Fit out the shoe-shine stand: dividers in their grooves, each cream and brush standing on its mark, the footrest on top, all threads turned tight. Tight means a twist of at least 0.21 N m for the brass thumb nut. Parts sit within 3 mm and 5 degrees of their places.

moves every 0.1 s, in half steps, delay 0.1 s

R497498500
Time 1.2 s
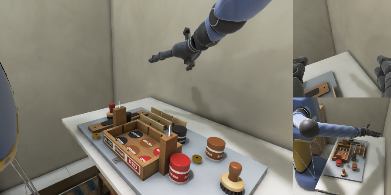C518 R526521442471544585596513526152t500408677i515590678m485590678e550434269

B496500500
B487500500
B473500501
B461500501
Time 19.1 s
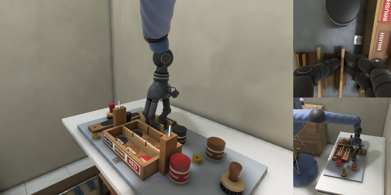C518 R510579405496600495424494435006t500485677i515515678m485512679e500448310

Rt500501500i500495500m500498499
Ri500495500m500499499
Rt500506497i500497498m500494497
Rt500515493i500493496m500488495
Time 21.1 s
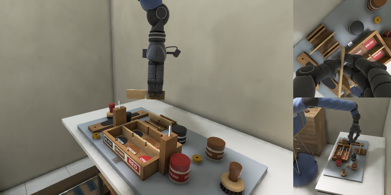C518 R504545399501600493510493401000t500488676i515511678m485510678e490418302

R452564441500432500500e535540457
R453572446500440500500i500485493e536546464
R464570462500450500500e524538482
R475562476498458501500e522544493
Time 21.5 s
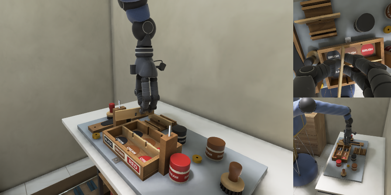C518 R496559388504600495553493415000t500488676i515511678m485510678e496424294

R487544489498470501500e524548495
R495528496500482500500e521542495
R497512500
hold
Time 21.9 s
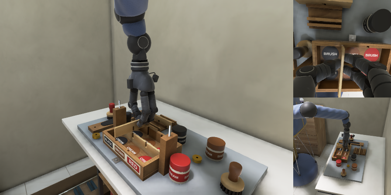C518 R494567386505600495565493424000t500488676i515511678m485510678e499431293

R497496500500500500500
hold
hold
R497496500502500499500
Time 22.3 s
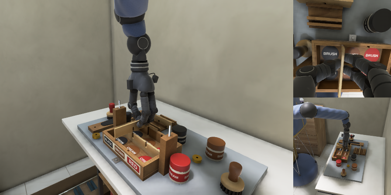C518 R494567386504600495565493424000t500488676i515511678m485510678e499431293

R496496498502498496500
R495496496504496495500
R495498496504498495500
hold
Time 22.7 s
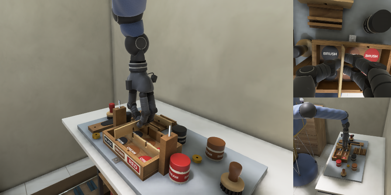C518 R494567386507600497566493425000t500488676i515511678m485510678e500431292

R499496498
hold
hold
R494500499502498496500
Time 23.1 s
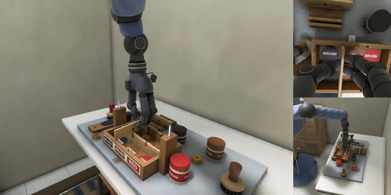C518 R494567385508600497566493425000t500488676i515511678m485510678e500431291

R492502499504498495500
R493506498
R495510496
R495510496
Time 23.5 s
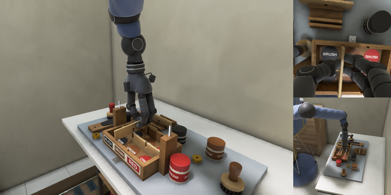C518 R494568386510599499567493426000t500488676i515511678m485510678e500431291

R492508496
R492506496
hold
hold
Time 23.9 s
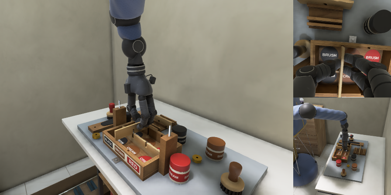C518 R494569386510600499567493426000t500488676i515511678m485510678e500432291

hold
R492492496
R492484496
R492478496
R497478500
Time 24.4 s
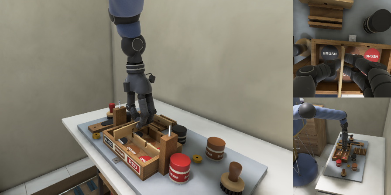C518 R493566385510600499567493426000t500488676i515511678m485510678e500430290

R498486501
hold
hold
hold
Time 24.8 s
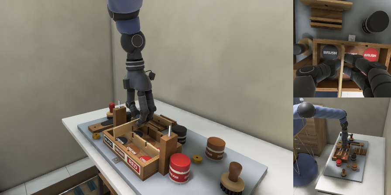C518 R494565385510600499567493426000t500488676i515511678m485510678e500430290

R497502500504500495500
R496508498507500492500
R496512498505500494500
R496512498
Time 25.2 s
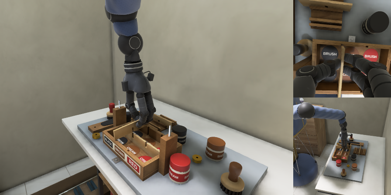C518 R493567385513599502566493426000t500488676i515511678m485510678e500431288

R497512500502500499500
R497510500
Ri500484493m500484494
hold
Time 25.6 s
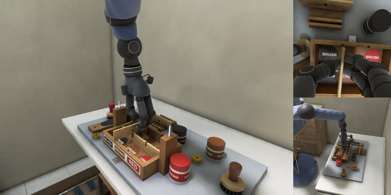C518 R493569385513599502566493426000t500488676i515511678m485510678e501432289

hold
R497494502
R498488501
R497486500
R497486500
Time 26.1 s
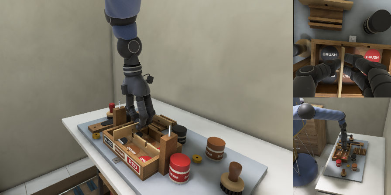C518 R493568385513599502566493426000t500488676i515511678m485510679e501431288

hold
hold
hold
R500498503497500500500
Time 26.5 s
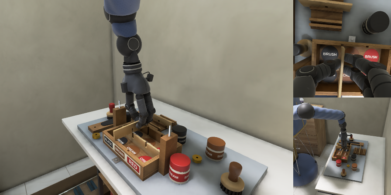C518 R493567385514599503566493426000t500488676i515511678m485510679e500431288

R504498505496500501500
R505498506496500501500
R504500505497500502500
R500500503497500502500
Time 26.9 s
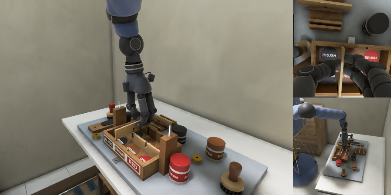C518 R495567386513599500566492426000t500488676i515511678m485510679e500431290

hold
hold
Rt500519491i500484492m500483492
hold
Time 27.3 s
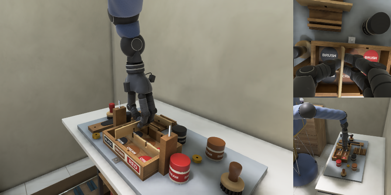C518 R495567386512599499566491426000t500488676i515510678m485510679e500431291

R498500501498500501500
R498504501498502501500
R498508501498502501500
R497508500e500506507
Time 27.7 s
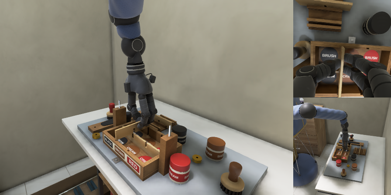C518 R495569386511599498566491425000t500488676i515510677m485510679e500432292

R497506500
R497504500
R497502500
hold
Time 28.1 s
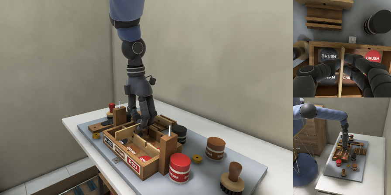C518 R495570386511599498566491425000t500488676i515510677m485510679e500432293

hold
R497504500
R497512500
R497524500
R498530501501500502500
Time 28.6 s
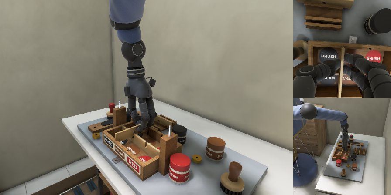C518 R495572386511599498566491425000t500488676i515510677m485510679e500434294

R498526501
R497516500
R497506500
R497500500
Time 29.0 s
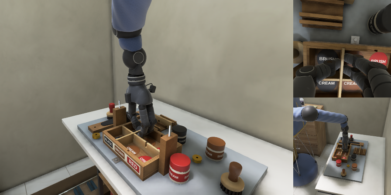C518 R495578386510599498566492425000t500488676i515510677m485510679e502437294

hold
hold
Rt500510496i500492497m500491497
Rt500499500i500499500m500499500
Rt500498500i500501500m500501500
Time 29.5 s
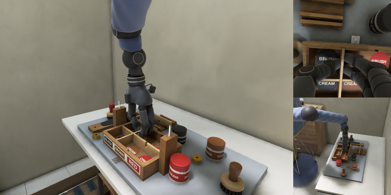C518 R495577386510599499566492425001t500487677i515511678m485510679e502437294

Rt500498500i500503500m500503500
Rt500497500i500504500m500504500
Rt500495500i500506500m500508499
Ri500504500m500506499
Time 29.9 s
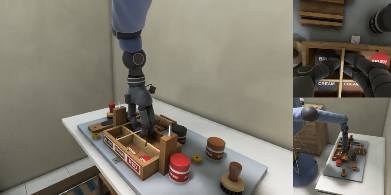C518 R495578386510599498566492425010t500483677i515515678m485515679e502438294

Rt500498500i500503500
Rm500501500
hold
hold
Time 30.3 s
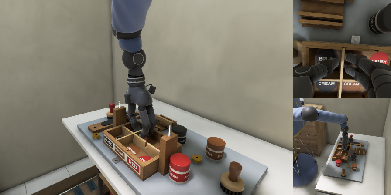C518 R495578386510599498566492425015t500480677i515518678m485518678e502438294

hold
R497490500
R497480500
R498464501
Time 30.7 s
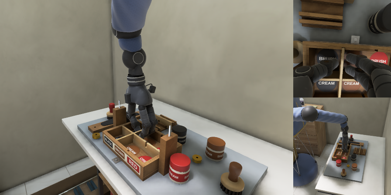C518 R495576386510599499566492425015t500480677i515518678m485518678e501437293

R498446501
R508430504498510501500e488466491
R526420508498530501500e488466494
R548434514500554503500e494486499
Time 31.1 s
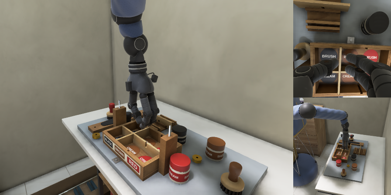C518 R497563387509600497559492419015t500480677i515518678m485518678e499430291

R567458518500572503500e502510509
R572482524500580503500e507530522
R566488533500584503500e506536532
R553486545501584502500e502534543
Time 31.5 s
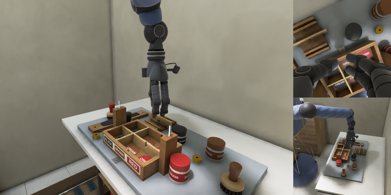C518 R512557392504600494506493400015t500480677i515518678m485518678e500433294

R539486556501586502500e495532558
R524490569501584502500e482516573
R516502575501584502500e480524581
R510526572500572500500
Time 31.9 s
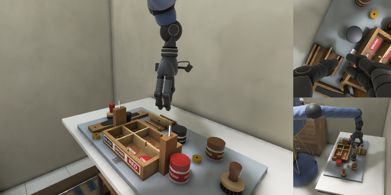C518 R518556406498600493446493416015t500480677i515518678m485518678e497437308

R507562554500556500500
R504584532500536500500
R501582512502516499500
R498562501
